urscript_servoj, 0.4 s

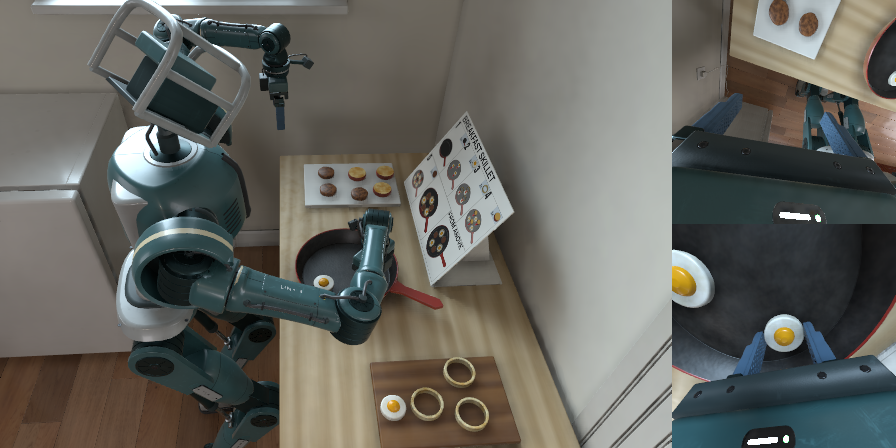R joints 75 18 -93 88 -105 82 -57, 452 -27 22, 1 1 -100, 78 63 1, 53. L joints 38 109 -16 131 117 -98 34, 262 373 283, 0 0 -100, 0 -100 0, 110. Torso joints 380. Base. Camera 190 -853 1068, 14 70 -70, 99 -16 3
servoj([1.3020, 0.3122, -1.6156, 1.5436, -1.8296, 1.4273, -0.9988]) # right
rq_move(133) # right
servoj([0.6674, 1.8951, -0.2709, 2.2858, 2.0411, -1.7057, 0.5976]) # left
rq_move(0) # left
set_torso([0.380])
set_base([0.000, 0.000, 0.0000])

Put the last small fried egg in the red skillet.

servoj([1.2995, 0.3113, -1.6175, 1.5407, -1.8311, 1.4247, -1.0000]) # right
rq_move(107) # right
